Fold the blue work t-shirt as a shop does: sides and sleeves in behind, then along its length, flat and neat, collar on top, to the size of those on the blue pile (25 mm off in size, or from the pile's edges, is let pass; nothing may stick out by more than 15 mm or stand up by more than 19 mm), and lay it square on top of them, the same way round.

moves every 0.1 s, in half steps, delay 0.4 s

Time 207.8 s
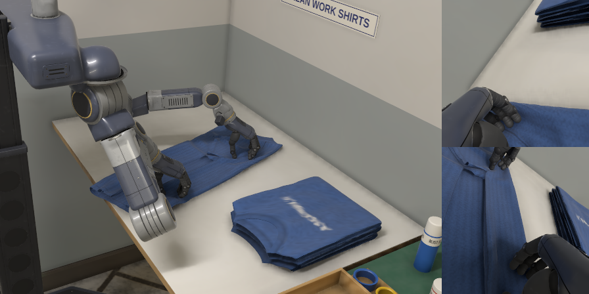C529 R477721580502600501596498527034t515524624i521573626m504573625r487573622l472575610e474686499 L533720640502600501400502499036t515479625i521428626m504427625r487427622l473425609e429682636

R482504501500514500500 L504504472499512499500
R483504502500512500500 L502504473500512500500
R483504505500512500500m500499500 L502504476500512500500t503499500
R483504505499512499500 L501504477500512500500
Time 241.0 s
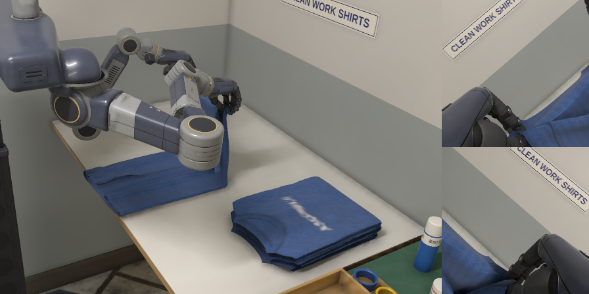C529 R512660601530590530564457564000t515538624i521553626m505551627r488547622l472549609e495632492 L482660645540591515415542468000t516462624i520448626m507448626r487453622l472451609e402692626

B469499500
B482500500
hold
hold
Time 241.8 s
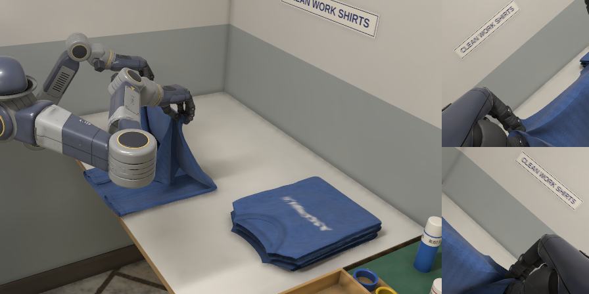C529 R483660582530590530564457564000t515538624i521553626m505551627r488547622l472549609e467632473 L453660626540591515416543467000t516462624i520448626m507448626r487453622l472451609e373692607

hold
hold
hold
hold
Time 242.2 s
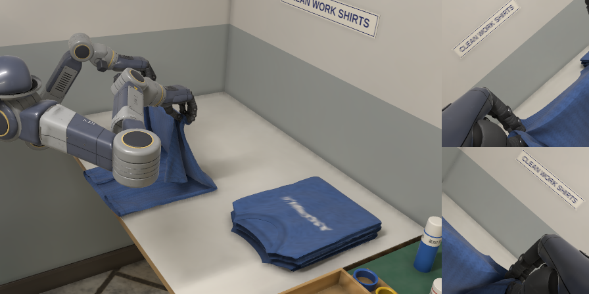C529 R484660583530591530564458564000t515538624i521553626m505551627r488547622l472549609e468632474 L454660627539591515415542467000t516462624i520448626m507448626r487453622l472451609e374692607

hold
hold
hold
hold
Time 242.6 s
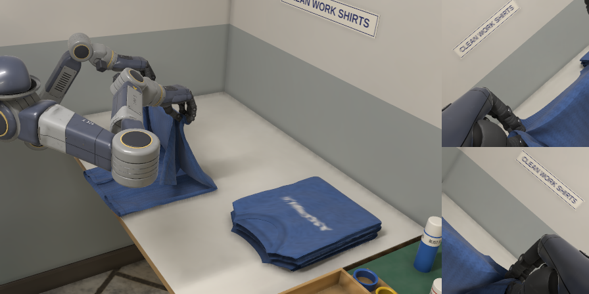C529 R484660583530591530564458564000t515538624i521553626m505551627r488547622l472549609e467632473 L454660627539591515415542467000t516462624i520448626m507448626r487453622l472451609e373692607

hold
hold
hold
hold
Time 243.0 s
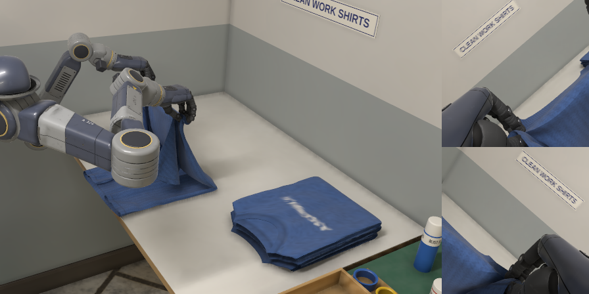C529 R484660583530591530564458564000t515538624i521553626m505551627r488547622l472549609e467632473 L454660626539591515415542467000t516462624i520448626m507448626r487453622l472451609e373692607

hold
hold
hold
hold
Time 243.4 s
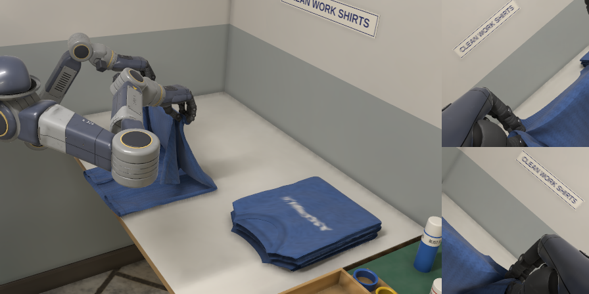C529 R484660583530591530564458564000t515538624i521553626m505551627r488547622l472549609e467632473 L454660627539591515415542467000t516462624i520448626m507448626r487453622l472451609e373692607

hold
hold
hold
hold
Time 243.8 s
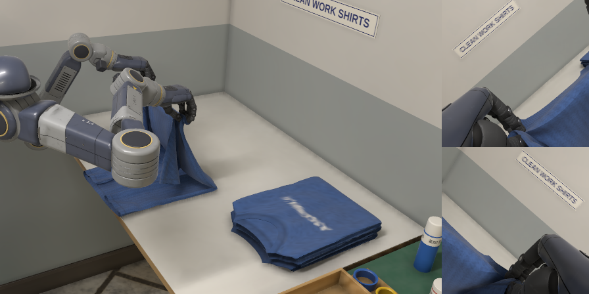C529 R484660583530591530564458564000t515538624i521553626m505551627r488547622l472549609e467632473 L454660627539591515415542467000t516462624i520448626m507448626r487453622l472451609e373692607

hold
hold
hold
hold
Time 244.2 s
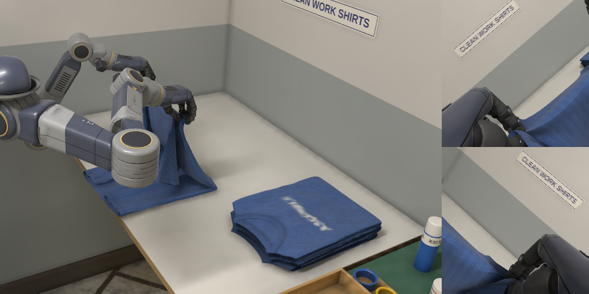C529 R484660583530591530564458564000t515538624i521553626m505551627r488547622l472549609e467632473 L454660627539591515415542467000t516462624i520448626m507448626r487453622l472451609e373692607

hold
hold
hold
hold
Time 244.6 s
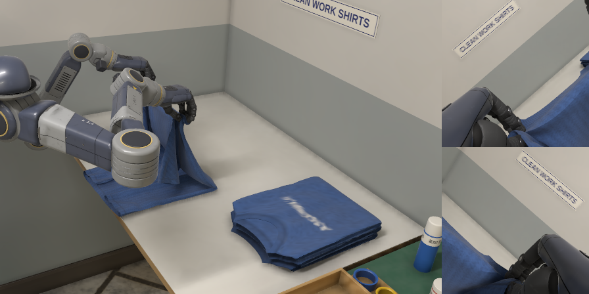C529 R484660583530591530564458564000t515538624i521553626m505551627r488547622l472549609e467632473 L454660627539591515415542467000t516462624i520448626m507448626r487453622l472451609e373692607

hold
hold
hold
hold
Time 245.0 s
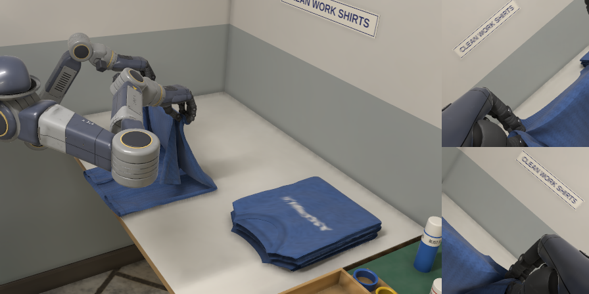C529 R484660583530591530564458564000t515538624i521553626m505551627r488547622l472549609e467632473 L454660627539591515415542467000t516462624i520448626m507448626r487453622l472451609e373692607

hold
hold
hold
hold
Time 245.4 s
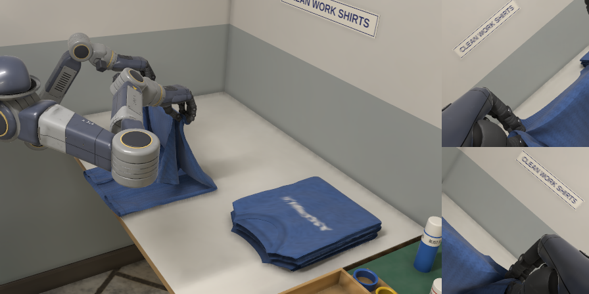C529 R484660583530591530564458564000t515538624i521553626m505551627r488547622l472549609e467632473 L454660627539591515415542467000t516462624i520448626m507448626r487453622l472451609e373692607

hold
hold
hold
hold
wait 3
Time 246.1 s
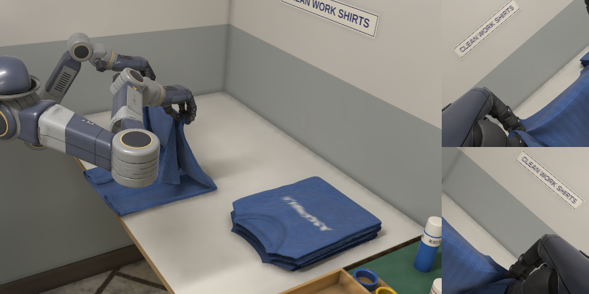C529 R484660583530591530564458564000t515538624i521553626m505551627r488547622l472549609e467632473 L454660627539591515415542467000t516462624i520448626m507448626r487453622l472451609e373692607

R492500500500500503500 L495500494497500500500
R487502501500498506500 L493502490494502503500
R482504501500498508500 L492504486493502504500
R479504501501498510500 L492506483491502505500
R477506502500496511500 L491508481490504504500
R477508499500496511500 L489508483489504505500
R476510498500496514500 L486512483487504507500
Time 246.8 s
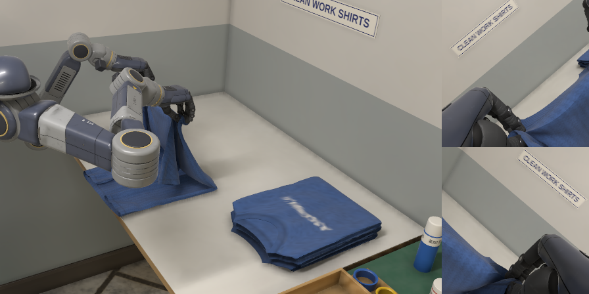C529 R482661583527591530565460564000t515538624i521553626m505551627r488547622l472549609e467632474 L453661625538592512415540467000t516462624i520448626m507448626r487453622l472451609e374692607

R475512499500496514500 L486512480489504505500
R475514496500496514500 L484514480489504505500
R473516495500496514500 L482514481487504507500
R475516494500498511500e497500494 L481516482489502505500
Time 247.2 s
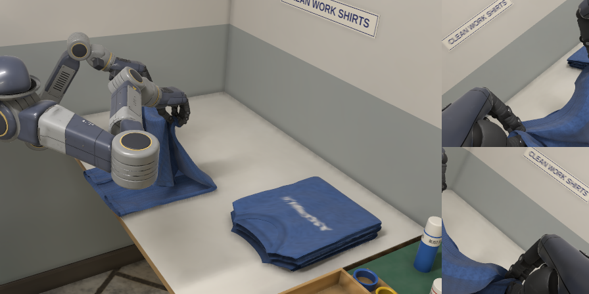C529 R478663583518593530567465566000t515538624i521553626m505551627r488547622l472549609e467633473 L452663621535594504412534466000t516462624i520448626m507448626r487453622l472451609e374692606

R475518494498498510500e497504500 L481516482491502505500
R473518492497500508500e499508499 L479518484494502505500
R473518492497500506500e499508499 L479520484496500504500
R473520492497500506500 L479522484496500504500
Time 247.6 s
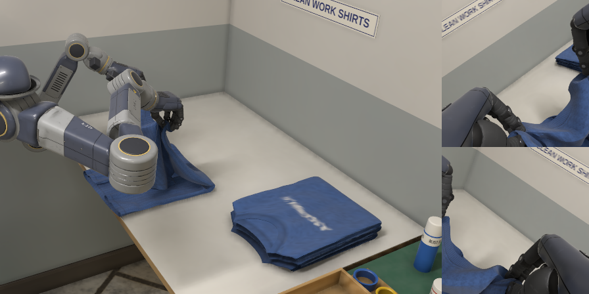C529 R472666582507595530568473568000t515538624i521553626m505551627r488547622l472549609e467635472 L448666616531595495410527466000t516462624i520448626m507448626r487453622l472451609e373692605

R475520491497498506500 L481520482496500504500
R478520491498498504500 L482520484496500504500
R480518491498500504500 L482518487496502504500
R482516492498500504500 L485516490
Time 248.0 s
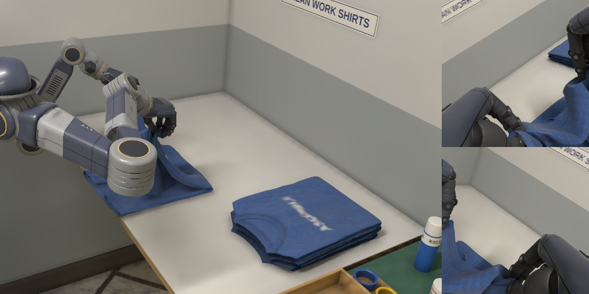C529 R467670581502596529569478569000t515538624i521553626m505551627r488547622l472549609e466636471 L444671612527596490409522465000t516462624i520448626m507448626r487453622l472451609e369694603

R483514494 L486514491498500504500
R489508497499500501500
hold
hold
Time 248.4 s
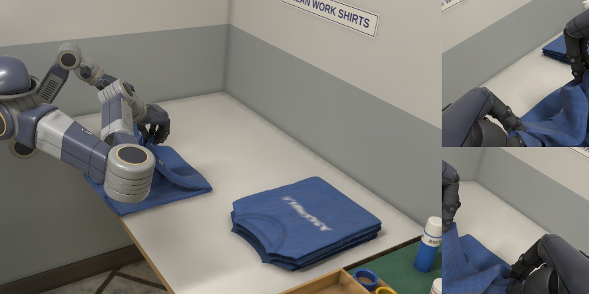C529 R462675578499596527570481569000t515538624i521552626m505551627r488547622l472549609e465639470 L441675609524596487408519465000t516462624i520448626m507448626r487453622l472451609e365696601

hold
hold
hold
hold
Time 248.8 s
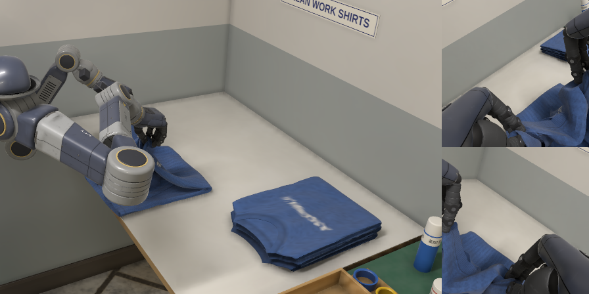C529 R461677578498596527570483569000t515538624i521552626m505551627r488547622l472549609e465640470 L440677608523596487408517465000t516462624i520448626m507448626r487453622l472451609e363697600

hold
R494504497 L493504498500500497500
R490510493 L489510494
R486514491501500499500 L485514492501500499500
R486516491e493508493 L483516491
R485518490500500497500 L482518492501500499500
R483520488 L482520492503500497500
R483522488500500497500 L482522492
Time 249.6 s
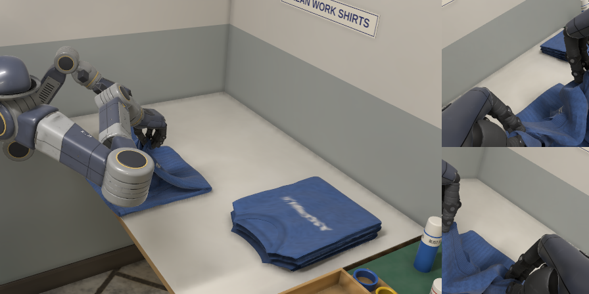C529 R460678577498596527570483569000t515538624i521552626m505551627r488547622l472549609e464641469 L439678607524596487408518465000t516462624i520448626m507448626r487453622l472451609e360698599

R483522488502500496500 L480524494501500499500
R482522487502500496500 L480524494503500497500
R482524487500500497500 L480524494503498497500
R483524485499500496500 L479524495503498497500
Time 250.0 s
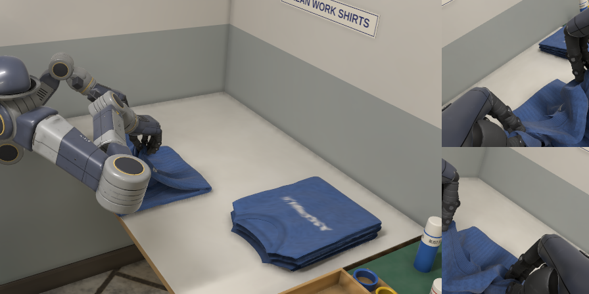C529 R458682575499596527570481569000t515538624i521552626m505551627r488547622l472549609e462644467 L436682606525596488408519465000t516462624i520448626m507448626r487453622l472451609e353700596

R486524485500502494500 L479524495503500497500
R489524486500502494500 L480524497506500497500
R489522486 L483522497
R489520486499500496500e486508485 L483520497504500499500
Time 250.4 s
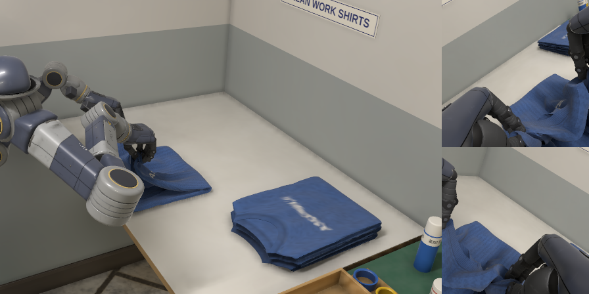C529 R454687572502596528569479569000t515538624i521552626m505551627r488547622l472549609e459650464 L432687604526596490409521465000t516462624i520448626m507448626r487453622l472451609e343701591

R490518487e486506488 L483518497504498499500
R492516488500500497500e486508488 L484516498503498497500
R495512491500500497500e488508490 L489514500
R496506496e493504496 L493508501
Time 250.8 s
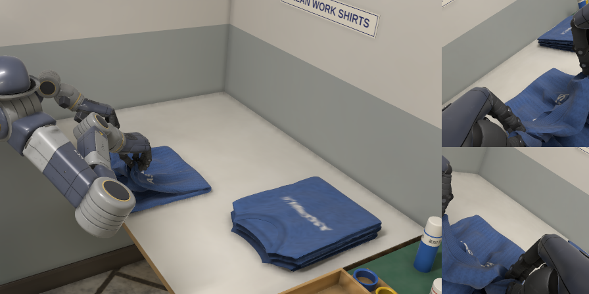C529 R452692569505596528569476568000t515538624i521553626m505551627r488547622l472549609e454654461 L428692603528596493409524466000t516462624i520448626m507448626r487453622l472451609e332700587

Re499500499
L497500500
hold
hold
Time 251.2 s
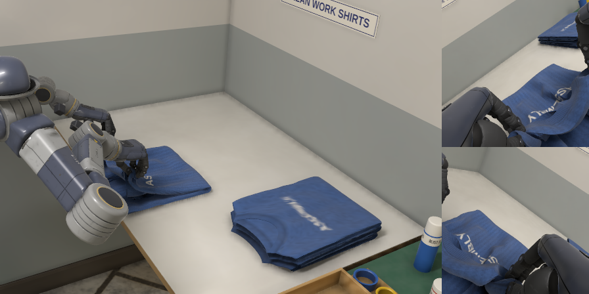C529 R451696566508596528568474568000t515538624i521553626m505551627r488547622l472549609e451656458 L425696603529596496410526465000t516462624i520448626m507448626r487453622l472451609e324699584

hold
R499500499
hold
R499500499
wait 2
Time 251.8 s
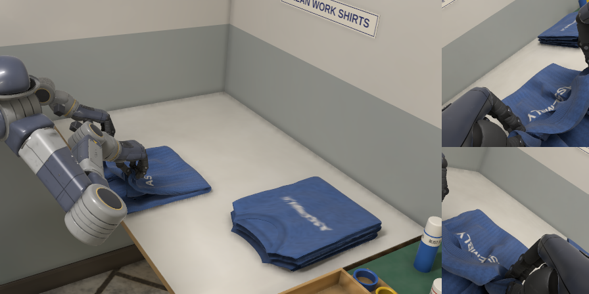C529 R451696566508596528568474568000t515538624i521553626m505551627r488547622l472549609e451656458 L425697603529596496410526465000t516462624i520448626m507448626r487453622l472451609e324698584

R500492503 L497500503
R500484506501500501500 L497500506
R500480511501500504500 L497500508497502500500
R501478513500500506500 L495498510496502498500
R501476516500498506500 L495498513496500498500
R499476517501498504500e522482518 L494498511496500498500
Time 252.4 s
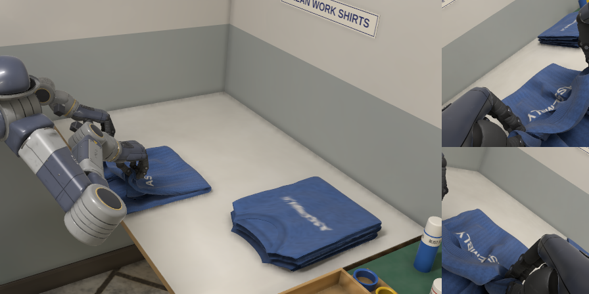C529 R452696566508596528568474568000t515538624i521553626m505551627r488547622l472549609e451656458 L425697603529596496410526465000t516462624i520448626m507448626r487453622l472451609e324698584

R498478518503498506500 L494500511494502500500
R498480521501500507500 L495500510
R496482523501500507500 L495500510496500501500
R496484523503498506500 L495498510494500500500
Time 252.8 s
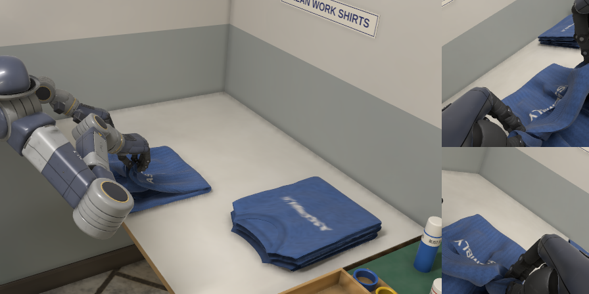C529 R452692569504596528569477569000t515538624i521553626m505551627r488547622l472549609e455653461 L425697605530595493410526465000t516462624i520448626m507448626r487453622l472451609e324698583

R495486524503498506500 L495498510494502500500
R492488524503498506500 L495500510
R492490524501500504500 L494500508497500503500
R492492524501500504500 L496498507497500503500
